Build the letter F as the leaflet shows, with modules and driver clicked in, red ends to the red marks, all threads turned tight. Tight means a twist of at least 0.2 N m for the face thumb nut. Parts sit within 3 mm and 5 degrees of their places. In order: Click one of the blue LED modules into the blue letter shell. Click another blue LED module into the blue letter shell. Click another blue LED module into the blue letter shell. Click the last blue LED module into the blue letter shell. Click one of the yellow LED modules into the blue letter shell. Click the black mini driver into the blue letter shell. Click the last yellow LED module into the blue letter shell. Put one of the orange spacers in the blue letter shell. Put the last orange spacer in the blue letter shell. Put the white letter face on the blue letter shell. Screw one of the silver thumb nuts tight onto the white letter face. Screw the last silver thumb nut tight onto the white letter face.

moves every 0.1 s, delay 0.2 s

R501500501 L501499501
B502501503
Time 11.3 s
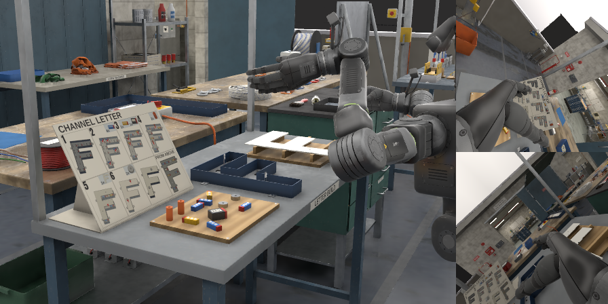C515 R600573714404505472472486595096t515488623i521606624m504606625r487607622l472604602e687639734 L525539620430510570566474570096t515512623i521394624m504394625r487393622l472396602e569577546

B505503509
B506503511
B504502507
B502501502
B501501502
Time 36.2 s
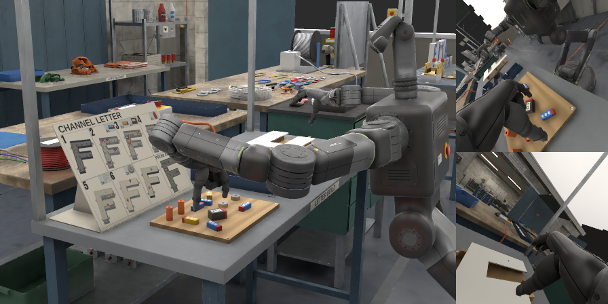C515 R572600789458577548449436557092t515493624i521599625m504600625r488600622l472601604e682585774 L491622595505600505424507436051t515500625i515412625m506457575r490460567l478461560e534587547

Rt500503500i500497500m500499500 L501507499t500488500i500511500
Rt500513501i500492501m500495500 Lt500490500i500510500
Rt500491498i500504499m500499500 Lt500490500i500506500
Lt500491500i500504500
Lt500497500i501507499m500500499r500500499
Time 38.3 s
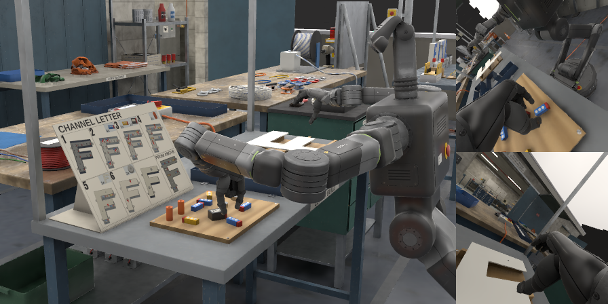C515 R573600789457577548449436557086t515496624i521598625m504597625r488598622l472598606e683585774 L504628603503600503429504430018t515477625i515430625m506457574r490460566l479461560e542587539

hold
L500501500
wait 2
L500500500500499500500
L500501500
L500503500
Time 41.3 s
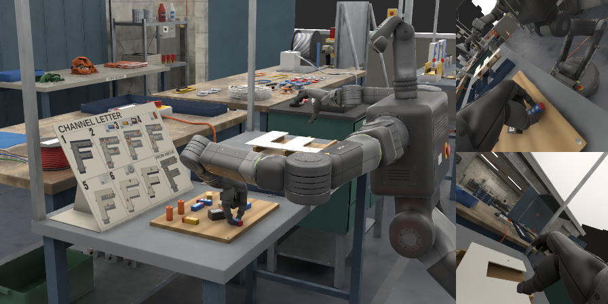C515 R573600789457577548449436557086t515496624i521598625m504597625r488598622l472598606e683585774 L505635603503600504430505429004t515467625i516439626m506457574r490460566l479461560e542588539

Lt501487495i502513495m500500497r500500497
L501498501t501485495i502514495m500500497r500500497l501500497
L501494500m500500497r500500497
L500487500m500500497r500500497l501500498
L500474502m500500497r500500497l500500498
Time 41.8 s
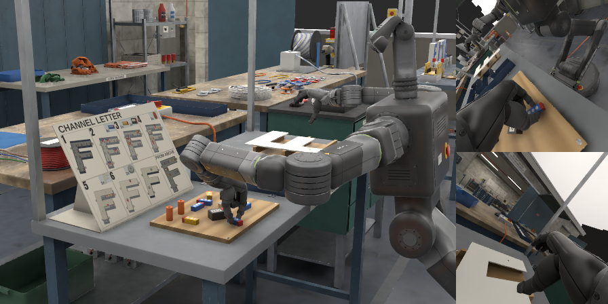C515 R573600789458577548449436557086t515496624i521598625m504597625r488598622l472598606e683585774 L505635603503600504430505429003t515466624i516440625m506457571r491460563l479461557e542588539

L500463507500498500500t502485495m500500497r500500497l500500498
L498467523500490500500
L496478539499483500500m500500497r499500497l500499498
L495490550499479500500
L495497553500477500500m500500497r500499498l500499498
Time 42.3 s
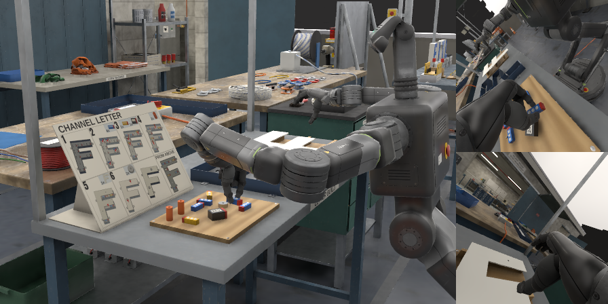C515 R573600789457576548449436557086t515496624i521598625m504597625r488598622l472598606e683585774 L504621612502600503440504420003t515466624i516440625m507456566r490460559l479460554e539587542

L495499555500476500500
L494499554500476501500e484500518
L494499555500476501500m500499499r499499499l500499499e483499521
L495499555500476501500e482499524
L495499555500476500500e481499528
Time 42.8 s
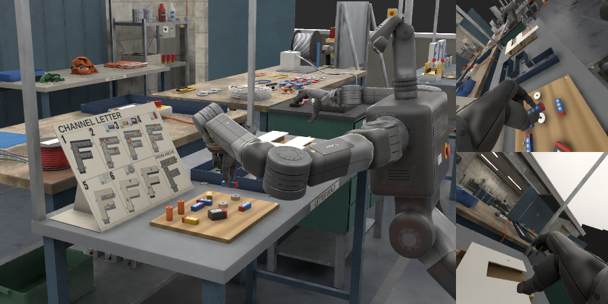C515 R573600789458577548449436557086t515496624i521598625m504597625r488598622l472598606e683585774 L501620640501600503477503403003t515466624i516440625m507456563r490459557l479459552e530588551

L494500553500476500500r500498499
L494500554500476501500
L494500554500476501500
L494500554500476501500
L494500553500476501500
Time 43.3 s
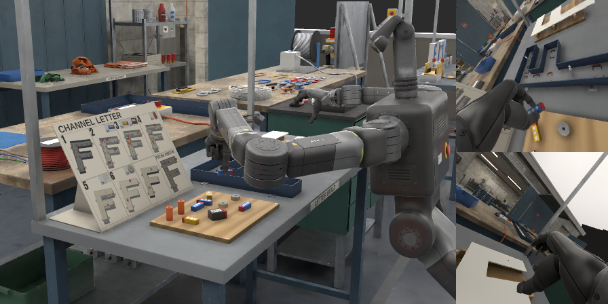C515 R573600789458577548449436557086t515496624i521598625m504597625r488598622l472598606e683585774 L498620668501600502519502402003t515466624i516440625m507455563r490457556l478458551e520587569

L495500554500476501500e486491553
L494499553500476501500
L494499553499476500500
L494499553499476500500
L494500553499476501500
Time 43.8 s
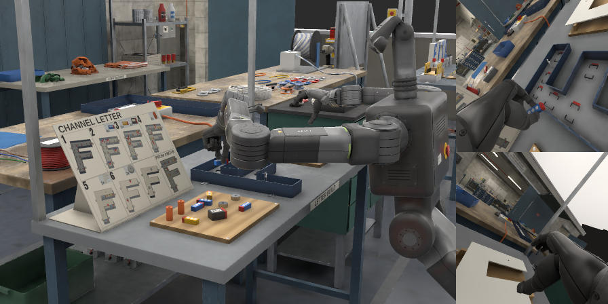C515 R573600789458577548449436558086t515496624i521598625m504597625r488598622l472598606e683585774 L495620696500600501558501419003t515466624i516440625m507455563r490457556l478458551e514583597

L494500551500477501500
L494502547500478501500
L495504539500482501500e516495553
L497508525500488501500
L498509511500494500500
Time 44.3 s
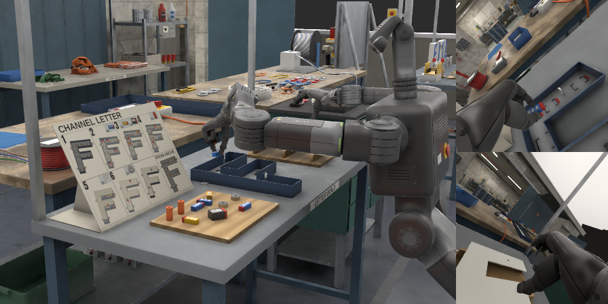C515 R573600790458577548449436558086t515496624i521598625m504597625r488598622l472598606e683585774 L492621722500600500584500446003t515466624i516440625m507455563r490457556l478458551e519581629

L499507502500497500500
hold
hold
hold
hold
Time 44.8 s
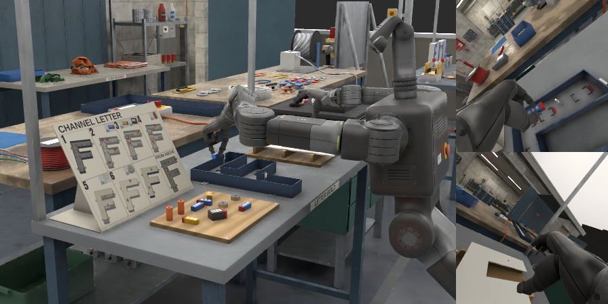C515 R573600789457577548449436557086t515496624i521598625m504597625r488598622l472598606e683585774 L492623726500600500588500452003t515466624i516440625m507455563r490457556l478458551e521581634

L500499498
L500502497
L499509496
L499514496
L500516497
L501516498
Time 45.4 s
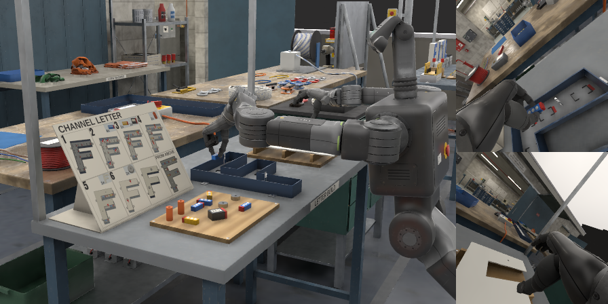C515 R573600790458577548449436558086t515496624i521598625m504597625r488598622l472598606e683585774 L492625725500600500587500451003t515466624i516440625m507455563r490457556l478458551e520582633

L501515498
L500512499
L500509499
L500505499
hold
